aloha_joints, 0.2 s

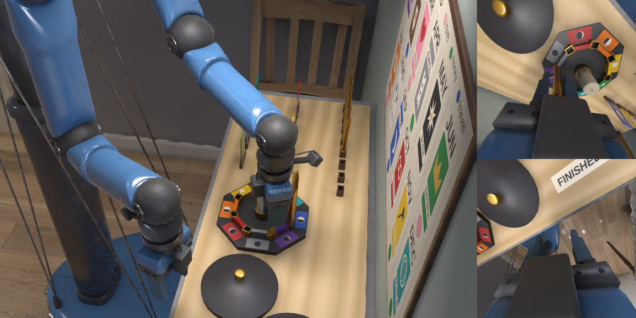R joints 40 -7 118 0 -111 -21, 309 -410 115, 0 0 -100, -34 -94 0, 54. L joints -47 40 50 0 -89 -111, 474 -205 103, 0 0 -100, -38 92 0, 28. Torso joints 840. Base. Camera 544 -963 989, -13 71 -69, 98 18 0
[-0.819, 0.690, 0.867, 0.000, -1.557, -1.932, 0.30, 0.705, -0.127, 2.065, 0.001, -1.937, -0.361, 0.58, 0.840, 0.000, 0.000, 0.000]

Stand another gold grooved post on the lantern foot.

[-0.819, 0.681, 0.951, 0.000, -1.633, -1.932, 0.30, 0.705, -0.128, 2.066, 0.001, -1.937, -0.361, 0.58, 0.840, 0.000, 0.000, 0.000]
